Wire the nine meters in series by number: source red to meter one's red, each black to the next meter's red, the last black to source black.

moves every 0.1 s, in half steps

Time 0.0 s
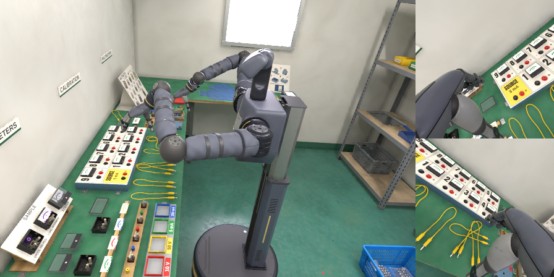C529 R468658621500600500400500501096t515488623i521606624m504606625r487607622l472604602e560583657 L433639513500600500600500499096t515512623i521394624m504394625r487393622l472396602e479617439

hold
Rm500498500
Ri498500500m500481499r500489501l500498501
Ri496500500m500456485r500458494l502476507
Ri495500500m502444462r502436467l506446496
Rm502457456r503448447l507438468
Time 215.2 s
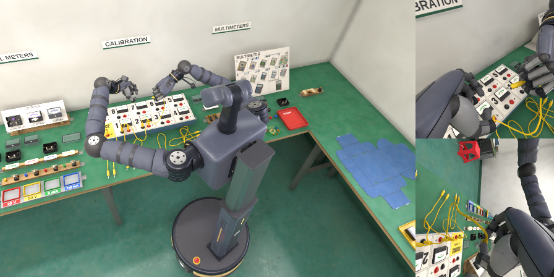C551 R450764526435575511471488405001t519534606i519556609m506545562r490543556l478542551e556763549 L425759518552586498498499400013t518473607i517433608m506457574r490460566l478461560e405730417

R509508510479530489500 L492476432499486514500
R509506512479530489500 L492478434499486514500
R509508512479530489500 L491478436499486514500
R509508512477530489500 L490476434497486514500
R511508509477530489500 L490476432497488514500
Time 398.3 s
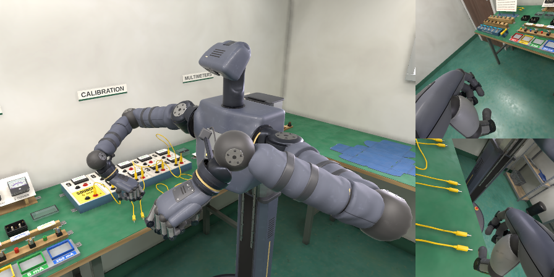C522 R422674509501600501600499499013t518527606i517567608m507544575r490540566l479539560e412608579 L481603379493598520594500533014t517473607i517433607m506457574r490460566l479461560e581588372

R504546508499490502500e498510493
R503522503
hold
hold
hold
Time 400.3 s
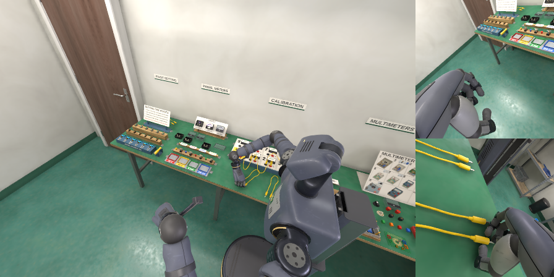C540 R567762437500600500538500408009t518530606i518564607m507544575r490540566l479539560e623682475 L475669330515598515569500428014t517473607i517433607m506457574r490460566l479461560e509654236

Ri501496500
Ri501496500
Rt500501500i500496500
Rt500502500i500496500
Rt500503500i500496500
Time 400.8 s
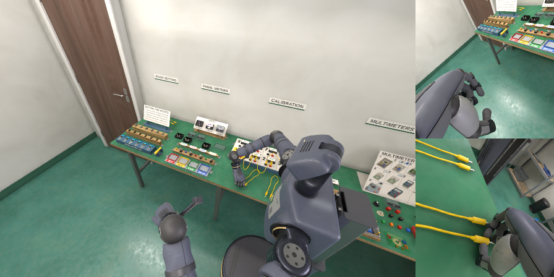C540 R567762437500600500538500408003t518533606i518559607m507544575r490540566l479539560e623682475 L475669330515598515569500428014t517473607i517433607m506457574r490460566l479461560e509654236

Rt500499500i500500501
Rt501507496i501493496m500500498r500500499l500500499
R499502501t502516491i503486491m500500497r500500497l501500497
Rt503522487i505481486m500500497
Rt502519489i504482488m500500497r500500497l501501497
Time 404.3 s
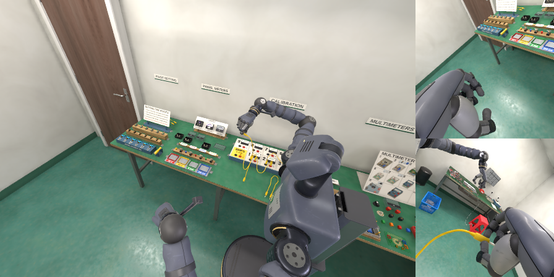C540 R557657448467590471444456430000t518537605i519557607m507545563r490543556l478542551e657647466 L475669330515598515569500428014t517473607i517433607m506457574r490460566l479461560e509654236

R482428519485534505500
R481430521485536505500
R482430519485536505500
R482430519485534505500
R480428519485534505500e490506507
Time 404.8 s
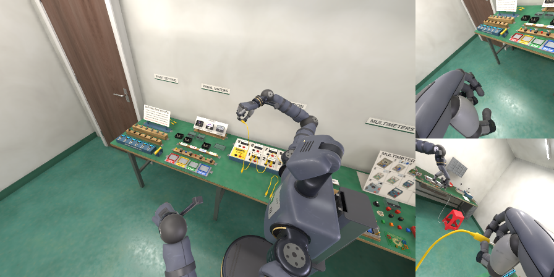C540 R551635454453583471427445461000t518537605i519557607m507545563r490543556l478542551e658646465 L475669330515598515569500428014t517473607i517433607m506457574r490460566l479461560e509654236

R474426522485532505500t501518490e471514520
R470422527487528505500e449524532
R467428530492522503500e405550551
R467434533492518503500
R463432537492518503500
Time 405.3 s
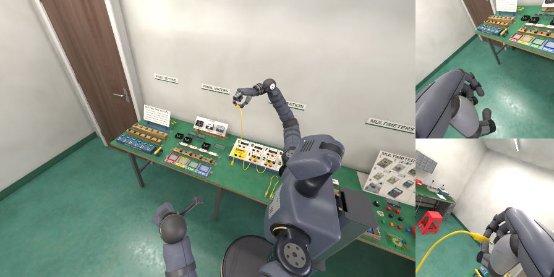C540 R543616461444579474423439483000t518537605i519557607m507545563r490543556l478542551e638656475 L475668330515598515569500428014t517473607i517433607m506457574r490460566l479461560e510654236

R458422540492520503500e350510530
R455412537493520502500
R458414534493520502500
R463426531493518502500
R473446524496514502500
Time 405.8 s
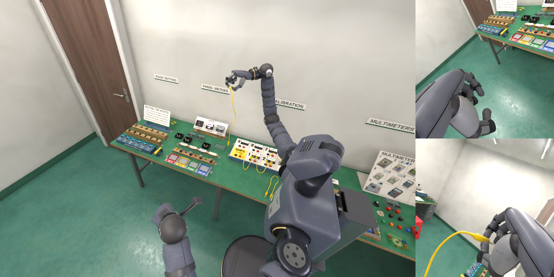C540 R532595471439576478422437501000t518537605i519557607m507545563r490543556l478542551e607650479 L475669329515598515569500428014t517473607i517433607m506457574r490460566l479461560e510653236

R484466518499508501500
hold
R499496501
R500500500
hold
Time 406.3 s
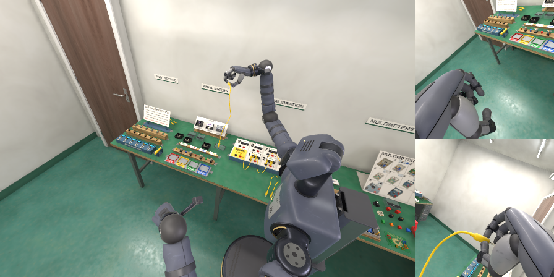C540 R530592473438575479423437503000t518537605i519557607m507545563r490543556l478542551e603646478 L475669330515598515569500428014t517473607i517433607m506457574r490460566l479461560e510653236

Ri505479483
hold
B500500498
B500500492
B500500482
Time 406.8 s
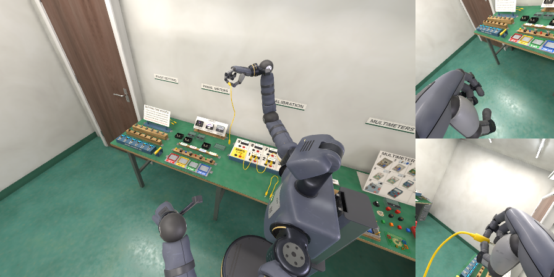C540 R531592473437575480423437503000t518537605i519556607m507545563r490543556l478542551e605647478 L475669331516598515569500428014t517473607i517433607m506457574r490460566l479461560e509653236

B500500470
R504500504 L502500504 B500500459
B500500450
B500500442
R503500500500502500500 L501498501 B500500435
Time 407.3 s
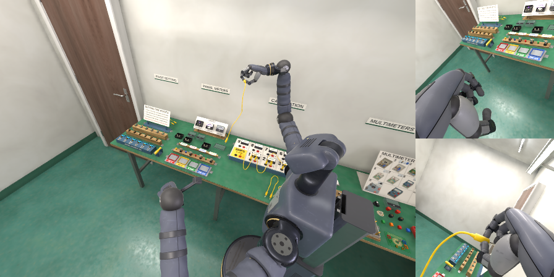C540 R557592485435575491424437517000t518537605i519556607m507545563r490543556l478542551e627647477 L475669355518598511555500416014t517473607i517433607m506457574r490460566l479461560e494654253

B500500429
B500500424
R503500500 B500500421
L501500501 B500500419
B500500418
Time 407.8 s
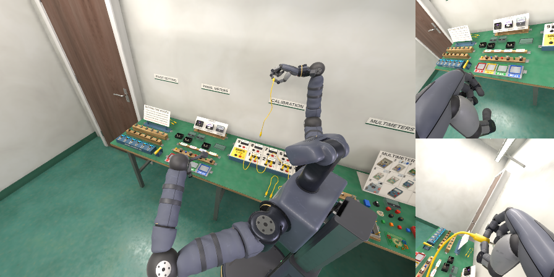C540 R601593493435575511433437539000t518537605i519556607m507545563r490543556l478542551e665647465 L486669392520598506529500404014t517473607i517433607m506457574r490460566l479461560e475653288

B500500420
Rt502518491 B500500423
B500500428
B500500433
B500500440
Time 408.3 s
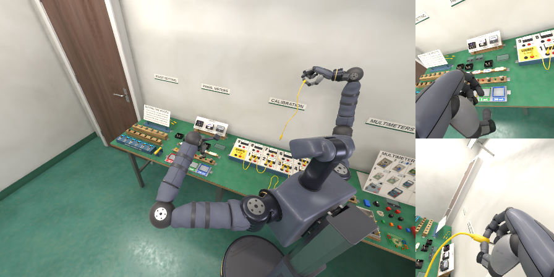C540 R643592489440575528446437555000t518536606i519556607m507545563r490543556l478542551e698647445 L505669422521598500502500400014t517473607i517433607m506457574r490460566l479461560e466653327

B500500448
L497500497 B500500458
R497498500 B500500468
R494498500 B500500479
B500500490
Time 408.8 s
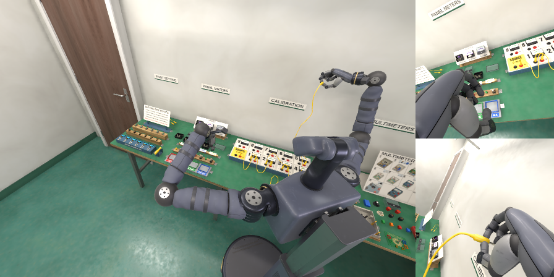C540 R661592484444575535453437561000t518536606i519556607m507545563r490543556l478542551e712646431 L516669434521598498490500401014t517473607i517433607m506457574r490460566l479461560e466653347

R494500500500498500500 L497500497 B500500494
B500500489
B500500478
R506500500 B500500466
R508500500 L504498501 B500500456
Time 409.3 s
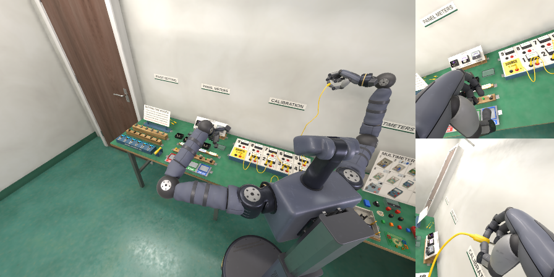C540 R669592480446576538456437564000t517536606i519556607m507545563r490543556l478542551e717647424 L521669439521598496483500401014t517473607i517433607m506457574r490460566l479461560e467654355

R507500498 B500500447
R503500497500502500500 L501500501 B500500439
L501500501 B500500432
R501500499 B500500427
B500500423
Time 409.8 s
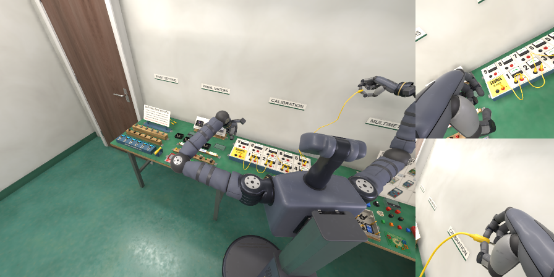C540 R704592459458576551475437573000t517536606i519556607m507545563r490543556l478542551e734647396 L551669458519598491459500409014t517473607i517433607m506457574r490460566l479461560e475653388

B500500420
B500500419
R500498497 B500500419
B500500420
B500500423
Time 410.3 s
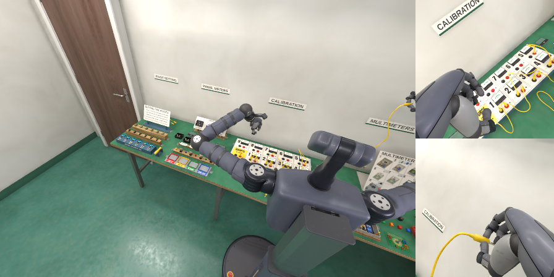C540 R736592425475575561497437577000t517536606i519556607m507545563r490543556l478542551e746647356 L589669469516598486434500425014t517473607i517433607m506457574r490460566l479461560e495653424

B500500429
B500500435
B500500443
R496500502 B500500451
R497500503 L497500500 B500500460
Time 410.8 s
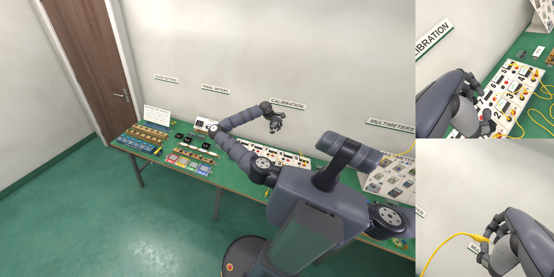C540 R751592397488575565513437576000t517536606i519556607m507545563r490543556l478542551e746647324 L616668470512598483420500440014t517473607i517433607m506457574r490460566l479461560e518653448

L497500500 B500500470
L497500500 B500500481
R497498503 B500500492
R496498504500498500500 L496500502
hold
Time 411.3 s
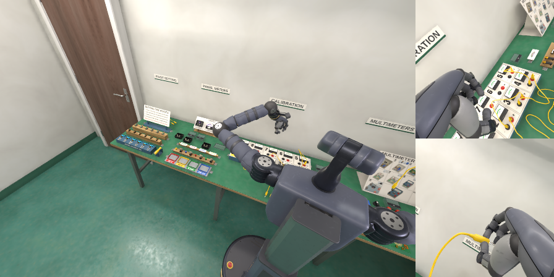C540 R754592388491575565517437575000t517536606i519556607m507545563r490543556l478542551e745646315 L624668469511598482416500445014t517473607i517433607m506457574r490460566l479461560e525653453

hold
hold
hold
hold
hold
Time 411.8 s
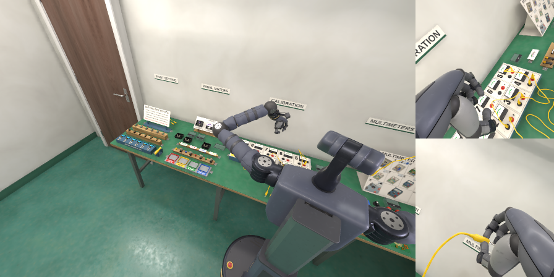C540 R754592388491575565517437576000t517536606i519556607m507545563r490543556l478542551e745647315 L624668469511598482416500445014t517473607i517433607m506457574r490460566l479461560e525654453

hold
hold
R492500512 L514500502499502499500t500498500i500501500
R481500529 L534502504496504499500t501495498i501504498m500500499r500500499l500499499
R467500554 L560506512493506496500t500498499i500502499m500499500r499500500
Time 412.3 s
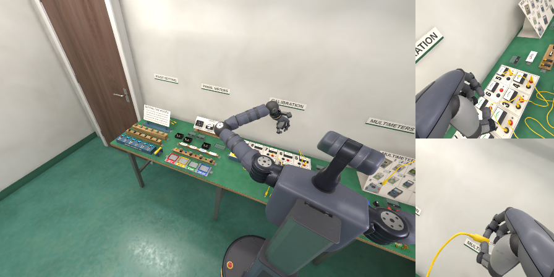C540 R751592392491575565517437575000t517536606i519556607m507545563r490543556l478542551e745646317 L628669470512597480415499447010t518471606i518435607m506457574r490460566l478461559e528654455

R456500574 L581508518488508495500t501495498i501505498m500500498r500500498l500499498
R450500587 L596510520487508493500t500503501i500499501m500500501r500500501l500500501
R447500590 L603510518488508492500t500499500i500502500m500500499r500500499l501500500
R444498587 L603508518488510492500t499503502i499498502m500500501r500500501l500500501
R443498586 L601508517488510492500t500501501m500500501
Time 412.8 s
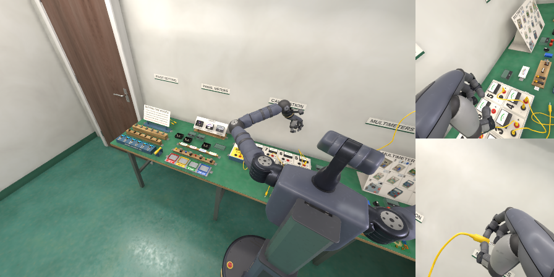C540 R737592415491576565517437576000t517536606i519556607m507545563r490543556l478542551e744644331 L655671475515593467411499455009t517470606i518436607m506457573r490460565l479460559e550656464

R444498587 L601508517486510492500l500501501e594506519
R446500589 L601510517486510492500e595504511
R446500589 L598508517488508492500
R444500587 L591508516490508493500
R444498587 L568504511493506493500
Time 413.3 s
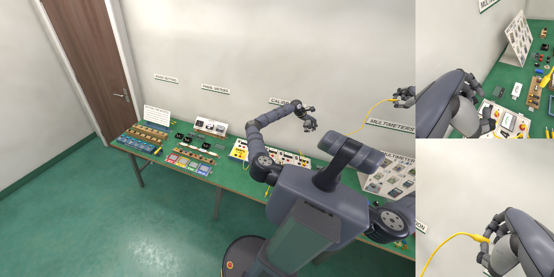C540 R723592439491576565517437576000t517536606i519556607m507545563r490543556l478542551e740640348 L680673479517588455407499463011t518471607i517435608m506457574r490460566l478461560e576657467

R444498587 L544504508496504496500
R446498583e467480557 L520500505
R448498577e467482551
R461500557e473486538
R475500536
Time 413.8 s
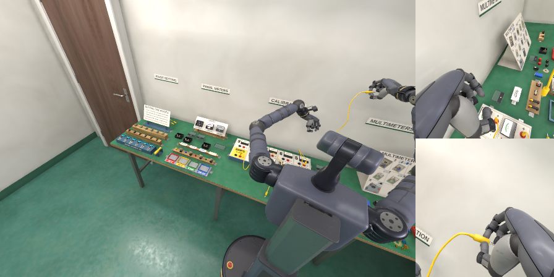C540 R711592458491576565517437576000t517536606i519556607m507545563r490543556l478542551e731635363 L684673479518587454407500464011t518471607i517435608m506457574r490460566l478461560e583658466

R491498516 L501500499
R499498504t503518491i505480482
hold
hold
L500500500499500499500
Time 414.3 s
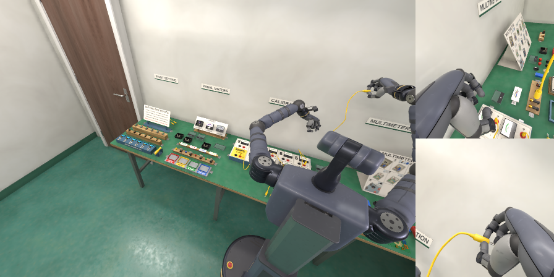C540 R710592460491575565517437576000t518536606i519556607m507545563r490543556l478542551e730634364 L684673479518587454407500464011t518471607i517435608m506457574r490460566l478461560e583658466

hold
hold
hold
hold
hold
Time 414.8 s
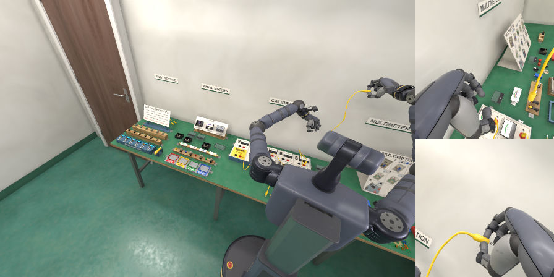C540 R710592460491575565517437576000t518536606i519556607m507545563r490543556l478542551e730634364 L685673479518587453407500464011t518471607i517435608m506457574r490460566l478461560e583658466

hold
hold
hold
hold
hold
